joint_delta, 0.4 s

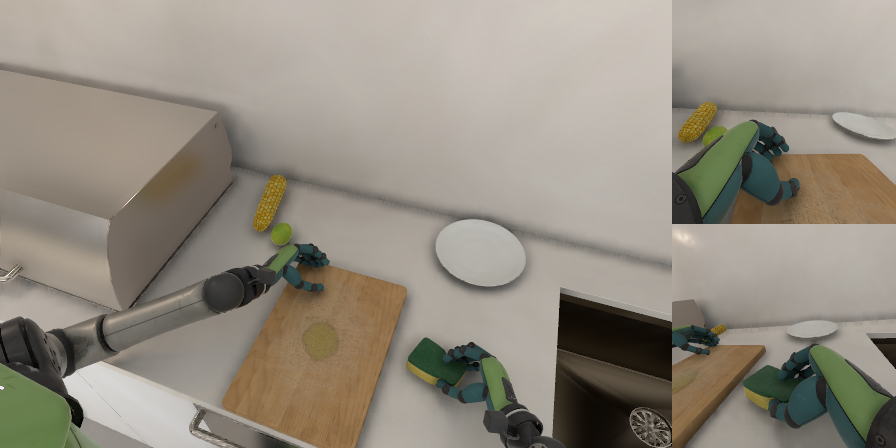R joints 37 18 -32 75 90 -55 -10, 598 5 32, -25 74 -62, 83 49 25, 35, tips 17 22 124, 21 67 124, 4 76 125, -13 73 122, -28 72 109. L joints -8 40 -4 121 0 -46 91, 537 320 44, 64 -38 -66, -68 -69 -26, 42, tips 15 -18 124, 21 -75 125, 4 -76 125, -13 -76 122, -27 -78 109. Camera 232 -200 814, 39 58 -72, 81 -59 -4

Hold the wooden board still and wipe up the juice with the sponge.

R501499499499499500502487t498500500i500501501m500495499r500496499l500495500 L500499499494506501502499t500500500i500500500m500499499r498500501l495501500
